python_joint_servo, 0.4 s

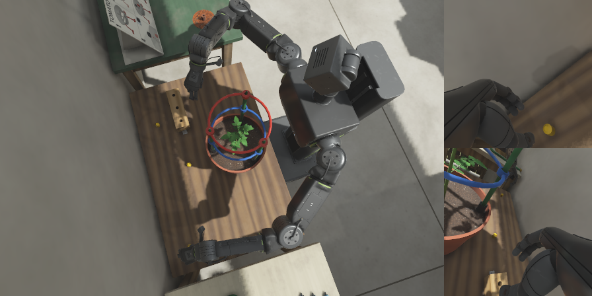R joints 70 71 -50 120 96 -74 -2, 451 -230 304, 0 0 -100, 64 76 0, 44, tips 12 11 104, 20 67 105, 6 68 105, -9 34 56, -18 33 50. L joints 63 44 -55 60 57 -58 15, 679 376 135, -1 -1 -100, -100 -6 1, 34, tips 13 -17 104, 20 -63 105, 5 -63 105, -8 -34 55, -18 -33 50. Torso joints 561. Base. Camera 491 260 1267, -7 -23 -97, -96 30 -1
right.servo_j([1.215, 1.239, -0.879, 2.095, 1.672, -1.285, -0.040])
right.gripper.move(0.044)
right.move_thumb(0.012, 0.011, 0.104)
right.move_index(0.020, 0.067, 0.105)
right.move_middle(0.006, 0.068, 0.105)
right.move_ring(-0.009, 0.034, 0.056)
right.move_little(-0.018, 0.033, 0.050)
left.servo_j([1.102, 0.769, -0.960, 1.050, 1.000, -1.006, 0.267])
left.gripper.move(0.034)
left.move_thumb(0.013, -0.017, 0.104)
left.move_index(0.020, -0.063, 0.105)
left.move_middle(0.005, -0.063, 0.105)
left.move_ring(-0.008, -0.034, 0.055)
left.move_little(-0.018, -0.033, 0.050)
torso.move(0.561)
base.move(0.000, 0.000, 0.000)

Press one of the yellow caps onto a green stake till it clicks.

right.servo_j([1.214, 1.240, -0.879, 2.095, 1.673, -1.283, -0.041])
right.move_ring(-0.009, 0.034, 0.055)
right.move_little(-0.017, 0.033, 0.050)
left.servo_j([1.047, 0.605, -0.965, 0.744, 0.938, -0.811, 0.236])
left.gripper.move(0.033)
left.move_thumb(0.013, -0.016, 0.104)
left.move_middle(0.005, -0.063, 0.106)
left.move_ring(-0.009, -0.034, 0.055)
